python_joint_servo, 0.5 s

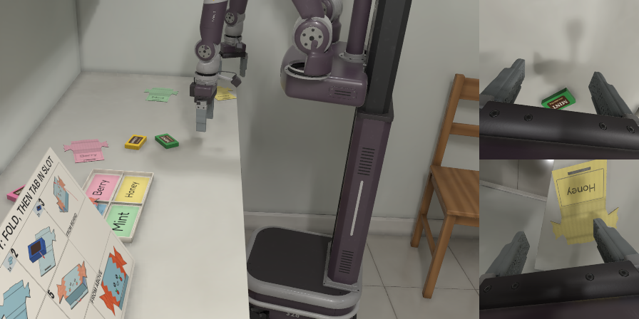R joints 16 34 28 105 -1 12 36, 390 -285 72, 1 0 -100, 77 64 0, 94. L joints 4 23 39 111 -1 8 1, 348 208 82, -1 1 -100, -7 100 1, 94. Torso joints 714. Base. Camera -42 1614 712, 17 -87 -46, -97 -23 7
right.servo_j([0.275, 0.588, 0.492, 1.835, -0.015, 0.215, 0.621])
right.gripper.move(0.094)
left.servo_j([0.072, 0.396, 0.677, 1.934, -0.026, 0.137, 0.026])
left.gripper.move(0.094)
torso.move(0.714)
base.move(0.000, 0.000, 0.000)

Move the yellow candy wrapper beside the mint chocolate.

right.servo_j([0.278, 0.591, 0.491, 1.832, -0.012, 0.217, 0.615])
left.servo_j([0.068, 0.396, 0.677, 1.934, -0.030, 0.138, 0.035])
base.move(0.002, -0.012, -0.010)
